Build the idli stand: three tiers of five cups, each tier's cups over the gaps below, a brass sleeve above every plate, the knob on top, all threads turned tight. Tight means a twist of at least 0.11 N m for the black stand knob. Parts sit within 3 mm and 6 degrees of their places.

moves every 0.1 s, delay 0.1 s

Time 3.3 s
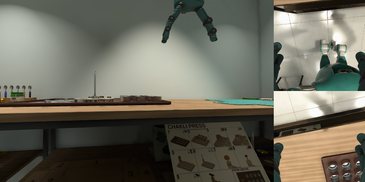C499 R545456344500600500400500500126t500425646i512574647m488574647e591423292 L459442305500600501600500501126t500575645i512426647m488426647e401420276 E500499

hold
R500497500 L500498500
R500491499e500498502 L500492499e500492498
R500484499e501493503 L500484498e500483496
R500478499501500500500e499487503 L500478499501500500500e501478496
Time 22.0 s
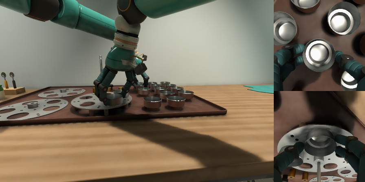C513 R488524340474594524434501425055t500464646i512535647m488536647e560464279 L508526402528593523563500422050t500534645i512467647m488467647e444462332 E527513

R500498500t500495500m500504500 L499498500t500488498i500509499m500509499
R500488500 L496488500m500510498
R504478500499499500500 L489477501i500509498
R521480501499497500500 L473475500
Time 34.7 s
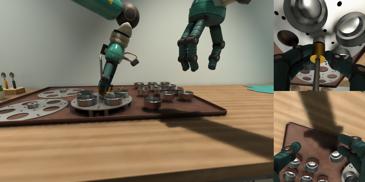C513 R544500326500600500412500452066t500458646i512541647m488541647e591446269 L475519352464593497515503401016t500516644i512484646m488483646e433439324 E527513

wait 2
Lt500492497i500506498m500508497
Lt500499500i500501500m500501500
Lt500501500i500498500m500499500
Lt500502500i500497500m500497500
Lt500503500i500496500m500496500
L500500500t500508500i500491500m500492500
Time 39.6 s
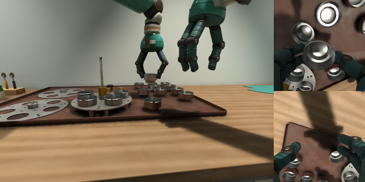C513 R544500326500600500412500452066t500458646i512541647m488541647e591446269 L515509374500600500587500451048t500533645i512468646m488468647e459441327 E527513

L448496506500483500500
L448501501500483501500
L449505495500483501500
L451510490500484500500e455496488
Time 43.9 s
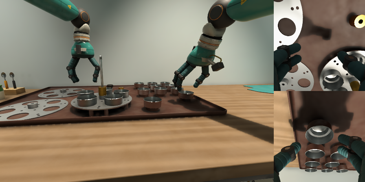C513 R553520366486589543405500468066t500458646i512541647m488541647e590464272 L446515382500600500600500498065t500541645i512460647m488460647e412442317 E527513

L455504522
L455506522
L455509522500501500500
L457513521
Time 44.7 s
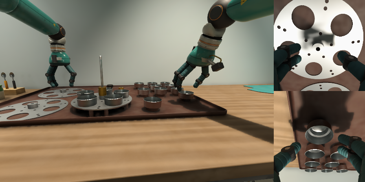C513 R553520366486589543405500468066t500458646i512541647m488541647e590464272 L413524397500600500600500498065t500541645i512459647m488460647e417455323 E527513

hold
hold
hold
L500506500t500491500i500508500m500508500
L500512500t500498500i500501500m500501500
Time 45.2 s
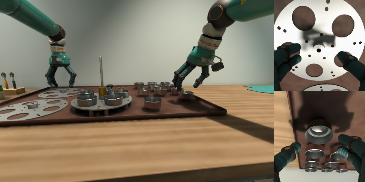C513 R553520366486589543405500468066t500458646i512541647m488541647e590464272 L413525397500600500600500498064t500541645i512460647m488460647e417455323 E527513

L501512500t500495500i500504500m500504500
L500509500t500495500i500505500m500505500
L500505500t500495500i500505500m500505500
Lt500495500i500505500m500505500
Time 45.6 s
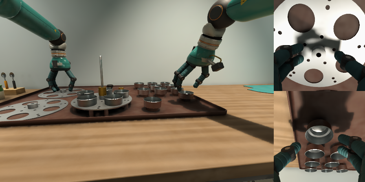C513 R553520366486589543405500468066t500458646i512541647m488541647e590464272 L413529397500600500600500498052t500534645i512465647m488465647e417457323 E527513

Lt500496500i500505500m500505500
Li500503500m500503500
Li500502500m500503500
L500501500t500491500i500510500m500510500
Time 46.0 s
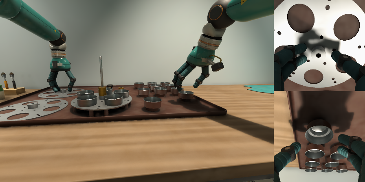C513 R553520366486589543405500468066t500458646i512541647m488541647e590464272 L413530397500600500600500498043t500530645i512470647m488470647e417458323 E527513

Lt500488500i500512500m500512500
Lt500488500i500512500m500513500
Lt500492500i500509500
Lt500492498i500507498m500507498
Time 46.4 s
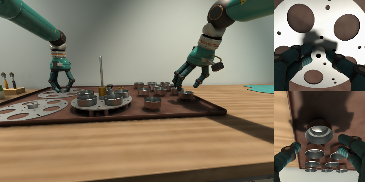C513 R553520366486589543405500468066t500458646i512541647m488541647e590464272 L413530397500600500600500498021t500519646i512481647m488481647e417458323 E527513

Lt500484493i500512495m500513495
Lt500480490i500514494m500516493
Lt500484493i500510496m500512495
Lt500483493i500512496m500514495
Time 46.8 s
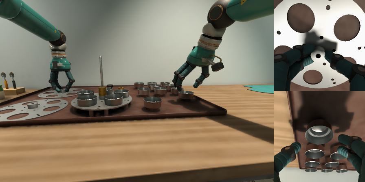C513 R553520366486589543405500468066t500458646i512541647m488541647e590464272 L413530397500600500600500498016t500516645i512484646m488483646e417458323 E527513

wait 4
L500498500
L500490500
L501479498
L506467490500499500500
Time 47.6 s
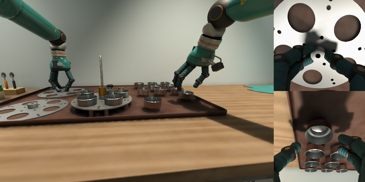C513 R553520366486589543405500468066t500458646i512541647m488541647e590464272 L413528397500600500600500498016t500516645i512484646m488483647e417457323 E527513

L512459480500498500500t500482492i500514495m500516494e479466481
L517458473500497500500t500480491i500516494m500518493e475468476
L521463469499496500500t500478489i500518493m500520492e474480476
L525467468499495500500t500477488i500518492
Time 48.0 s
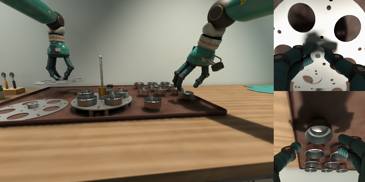C513 R553520366486589543405500468066t500458646i512541647m488541647e590464272 L418512389500600501600500500015t500516645i512484646m488483647e409445315 E527513

L527469468499495500500
L530470468499496500500
R500500500 L533471469499496499500
L535474471500495499500
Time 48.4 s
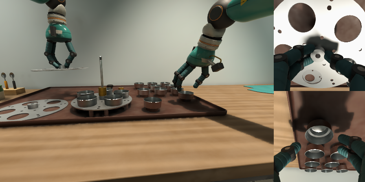C513 R553520366486589543405500468066t500458646i512541647m488541647e590464272 L430499375499600500600501507015t500516644i512484646m488483647e400441307 E527513

L537476472500495500500
L540477474499495500500
L542479476499495500500e512487505
L544482479499495500500e517484507
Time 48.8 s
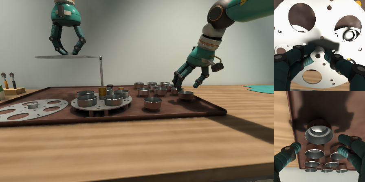C513 R553520366486589543405500468066t500458646i512541647m488541647e590464272 L446488363500600501599500515015t500516644i512484646m488483647e399439305 E527513

L546485481499495500500e520485509
L547492484499495500500e524486511
L546500487500495499500e525487511
L531507491500496499500
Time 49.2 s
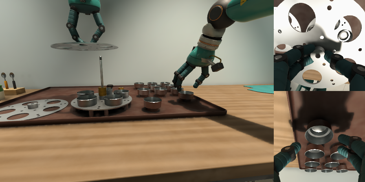C513 R553520366486589543405500468066t500458646i512541647m488541647e590464272 L466482355499600500597501522015t500516644i512484646m488483647e408432309 E527513

L513511496t500477489m500521491
L503509499
L500503500
hold
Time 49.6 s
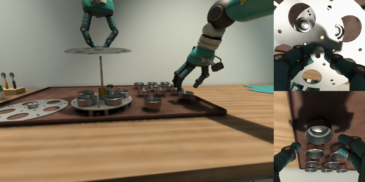C513 R553520366486589543405500468066t500458646i512541647m488541647e590464272 L475485352500600500597500526015t500516644i512484646m488483647e413431312 E527513

hold
L500501501499498502500
L500504501499496504500
L500507501
